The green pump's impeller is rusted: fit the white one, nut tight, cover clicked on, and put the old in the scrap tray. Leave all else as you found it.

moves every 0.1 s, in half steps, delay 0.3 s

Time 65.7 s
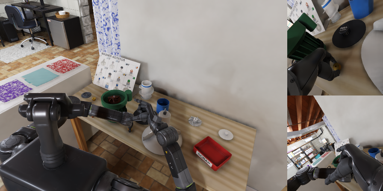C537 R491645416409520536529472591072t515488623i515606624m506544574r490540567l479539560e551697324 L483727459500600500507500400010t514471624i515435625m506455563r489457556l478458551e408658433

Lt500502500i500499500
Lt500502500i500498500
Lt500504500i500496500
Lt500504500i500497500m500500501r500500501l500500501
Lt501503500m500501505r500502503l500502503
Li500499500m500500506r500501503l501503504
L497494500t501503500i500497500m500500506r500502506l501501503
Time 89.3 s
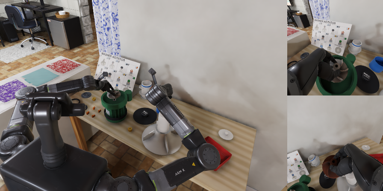C537 R525640450468562572592500540011t515529624i515565626m507545563r490543556l478542551e561649352 L455676493558581511518500402011t515471624i515435625m507455562r490457556l478458551e358644433

L499510499
L499508499
L499508499
L500508497
L500510497
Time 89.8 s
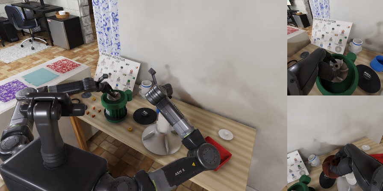C537 R525640450469562572592500540011t515529624i515565626m507545563r490543556l478542551e561649352 L455679493558581511518500402011t515471624i515435625m507455562r490457556l478458551e358645433

L500510497
L499510499
L499508499
L499508499
L499508499
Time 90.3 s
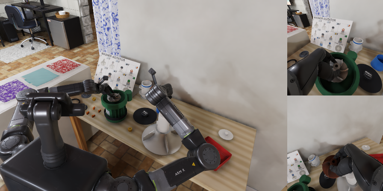C537 R525640450468562572592500540011t515529624i515565626m507545563r490543556l478542551e561649352 L455682493558581511518500402011t515471624i515434625m507455562r490457556l478458551e358647433

L499510499
L499510499
L500510497
L497508497
L497506497
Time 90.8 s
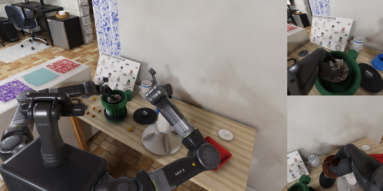C537 R525640450468562572592500540011t515529624i515565626m507545563r490543556l478542551e561649352 L455685493558581511518500402011t515471624i515435625m507455562r490457556l478458551e358649433

hold
L499496499t500488497
hold
hold
hold
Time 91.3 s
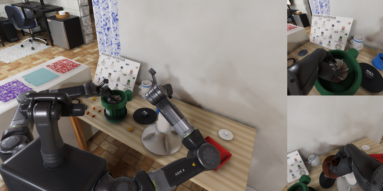C537 R525640450468562572592500540011t515529624i515565626m507545563r490543556l478542551e561649352 L455687493559580511518500402011t516471624i515434625m507455562r490457556l478458551e358650433

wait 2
Lt500492498i501508498
Lt500498500i500502500
Lt500501500i500499500
Lt500501500i500499500
Lt500502500i500498500
Lt500502500i500498500
Lt500504500i500496500
L500498497t500504500i500498500m500501503r500502502l500501502
Li500498500m500501505r500502504l501502503
Lt500502500m500501505r500501504
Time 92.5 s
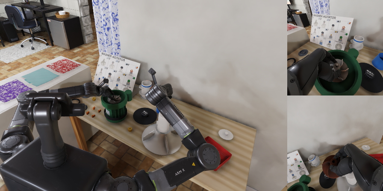C537 R525640450468562572592500540011t515529624i515565626m507545563r490543556l478542551e561649352 L455687493558581511518500402016t515475624i515431625m507455562r490457556l478458551e358649433

L497492497r500500502
L487476496r500500501l500500501
L479458490500500503500t500502500i500499500m500500502r500500502l500500502
L478442474500502506500t500501500i500499500m500500504l501501502
L488440453499502510500i500499500m500500505r500500503l501501503
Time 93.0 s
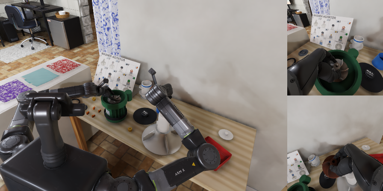C537 R525640450468562572592500540011t515529624i515565626m507545563r490543556l478542551e561649352 L455686493558581511518500402020t515478624i515429625m507457568r490458560l479460554e358649433

L512458429498502516500
L536478411496504521500i500499500r500500502l500500502e537466512
L549492404497506525500m500500501r500500502l500500502e552464516
L551500407497506525500
L557518413496506530500r500501501
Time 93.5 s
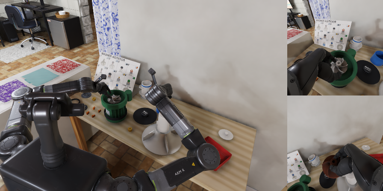C537 R525640450469562572592500540011t515529624i515565626m507545563r490543556l478542551e561649352 L453674482551585509517501401022t515479624i515428625m507457573r490459563l479461558e355643432

L560534427496506530500r500501501
Rt502522493i504476491l500500499 L563556447496506530500e602496512
L558574471496506530500
L554584489497506528500
L550590499498504524500
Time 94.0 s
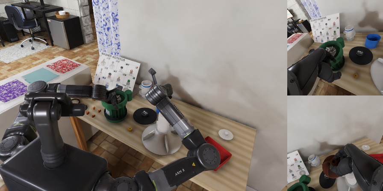C537 R525640450469562572592500540011t515529624i515565626m507545563r490543556l478542551e561649352 L467680460529596504512501401022t515479624i515427625m507457574r490460566l479461559e374637436

L547592505497504523500
L542588506497504520500e576536489
L531582503498504516500e561534488
L518572502500502508500e540536489
L506552500
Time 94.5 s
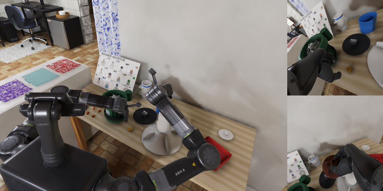C537 R525640450469562572592500540011t514529624i515565626m507545563r490543556l478542551e561649352 L480703458505600500507500400022t515479624i515427625m507457574r490460566l479461559e398644436

L500536500
L499516499
L499504499
hold
hold
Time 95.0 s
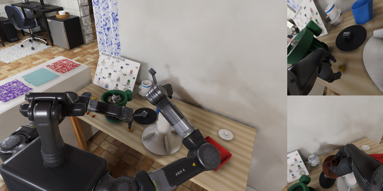C537 R525640450468562572592500540011t514529624i515565626m507545563r490543556l478542551e561649352 L483718459499600499506500400022t515479624i515427625m507457574r490460566l479461559e407652434

hold
hold
L496496501
hold
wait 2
L499516499t500499500
